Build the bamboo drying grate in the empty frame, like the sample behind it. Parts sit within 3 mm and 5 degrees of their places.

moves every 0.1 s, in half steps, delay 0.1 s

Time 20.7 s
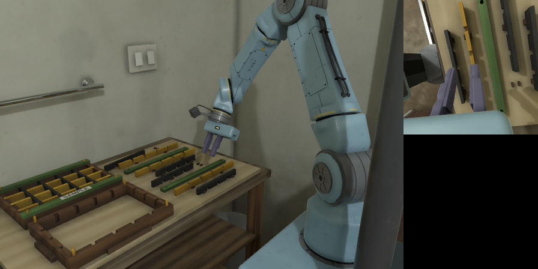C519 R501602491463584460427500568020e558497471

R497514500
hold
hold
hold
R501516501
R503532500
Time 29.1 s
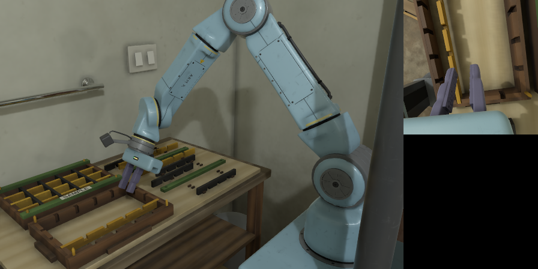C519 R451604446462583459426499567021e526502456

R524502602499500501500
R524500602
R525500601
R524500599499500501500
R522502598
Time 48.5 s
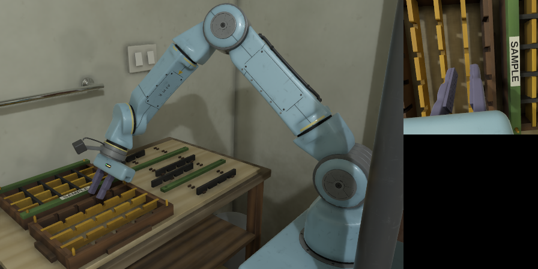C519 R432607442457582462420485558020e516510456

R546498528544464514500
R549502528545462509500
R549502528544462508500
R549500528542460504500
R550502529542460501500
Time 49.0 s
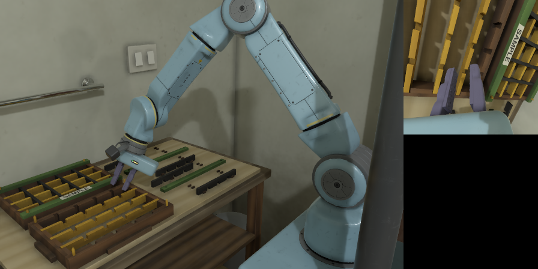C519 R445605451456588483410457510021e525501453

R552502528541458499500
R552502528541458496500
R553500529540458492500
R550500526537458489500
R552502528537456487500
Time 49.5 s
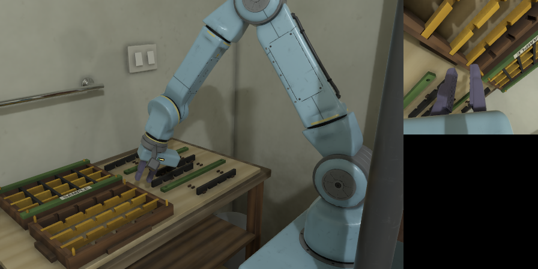C519 R460605459460592501416464459021e531495447

R553502529534456484500
R555500528531456481500
R553500529530456479500
R553502526530454476500
R552502528527456474500
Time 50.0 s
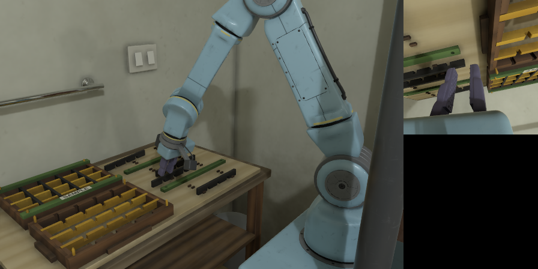C519 R474605467471594516440495420021e535492440

R553502526525456471500
R553500526522456471500
R555500528519456468500
R553500526516456465500
R553500526513456462500
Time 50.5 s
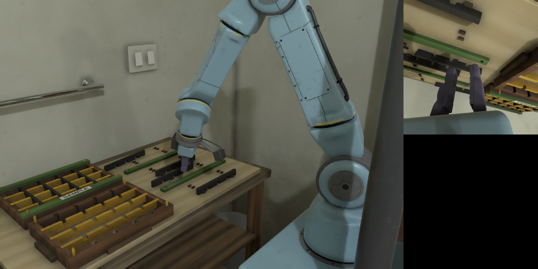C519 R489605474487595528482525405021e537490436

R555500525511456462500
R553500526508458462500
R552500525505460459500
R552500525502460456500
R552502525499460456500
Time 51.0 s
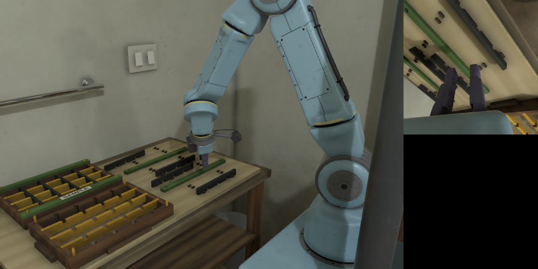C519 R503605481508593536532531410021e538490438

R549506522497460456500
R546512519494464459500
R535520516494470462500
R524526510494476467500
R508526503495484480500
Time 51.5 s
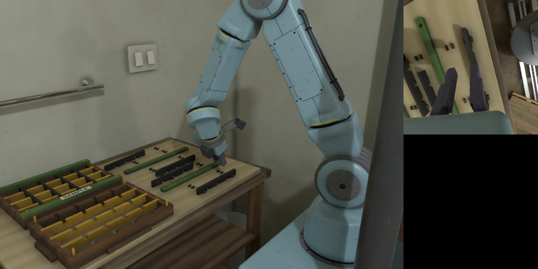C519 R516607487531586539569508428021e533493442

R504522501497492491500
R501512501
hold
hold
R500512500
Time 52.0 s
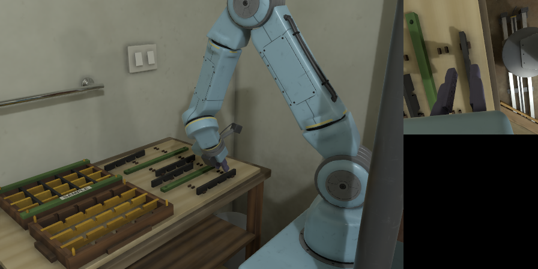C519 R517612488536584540574499433021e528496444

R499524501
R499530501501502499500
R499530501
R497526500
R496518501
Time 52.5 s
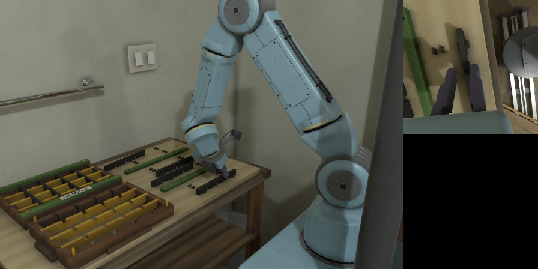C519 R517618488537584540574500432021e523500446

R499508501
hold
R500500500
R500500500500500500479
hold
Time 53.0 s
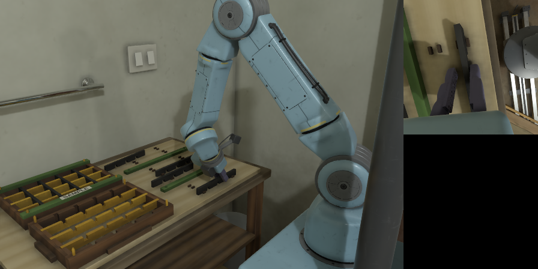C519 R517620489537584540574500433021e521502447

R500500500
hold
hold
hold
hold
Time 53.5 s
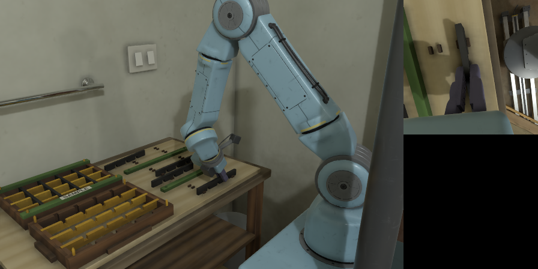C519 R517620489537584540574500433007e521502447

hold
R500484500
R499462499500498500500
R494438497500488500500
R483426494500474500500
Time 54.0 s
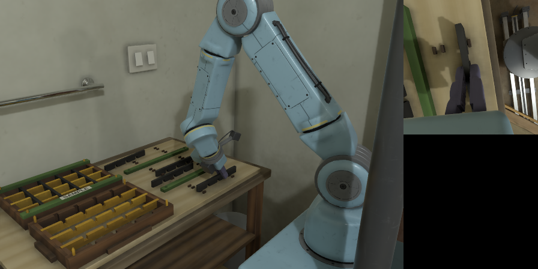C519 R516616488537584540574500433006e524499446

R455438479500460500500
R426460466500448500500
R410484459500444500500
R406494454500442500500
R405500453500442500500
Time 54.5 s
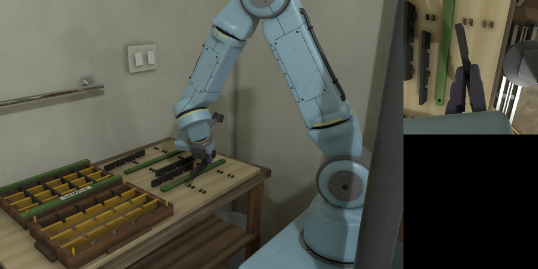C519 R502603482519584551594499466006e533492436

R405502453500442500500
R403500452499442501500
R403500452499442501500
R403500452500442500500
R406500452500444500500
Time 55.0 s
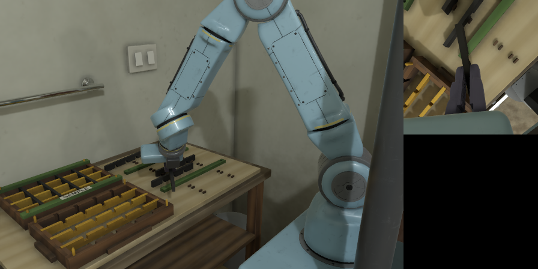C519 R476603468489584553598499521006e528494432

R406500449499444501500
R413502453500446503500
R429518463501452501500
R448532472500460500500
R473534487499476501500
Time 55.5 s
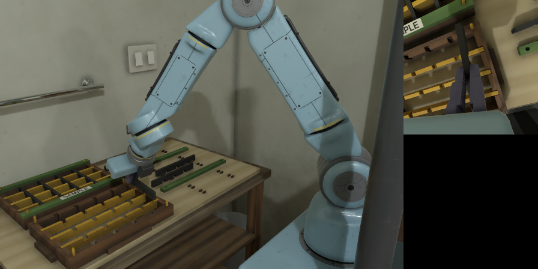C519 R452605455465584542575499566006e521498431

R490528496499490501500
R500516500
hold
R501500501500500500500
hold
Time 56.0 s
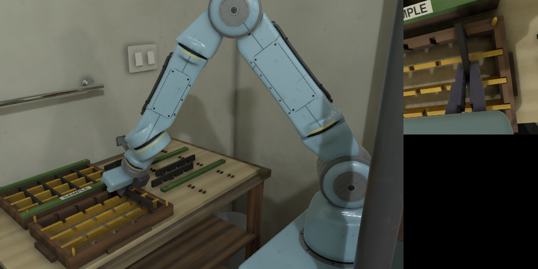C519 R449611453460584537567500574006e516501431

hold
R501504499499500499500
R500508497497500494500
R499510499497500494500
R499510501497500497500
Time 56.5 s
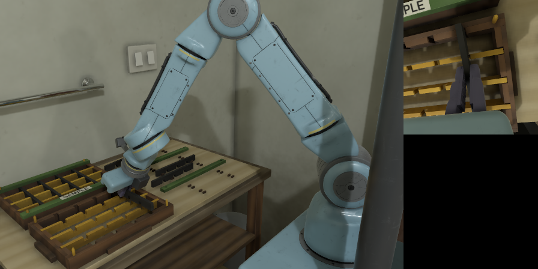C519 R449612453462585536567499574006e516501432

R500508503
R499506501
R499508501
R500508500
R500510500501500501500
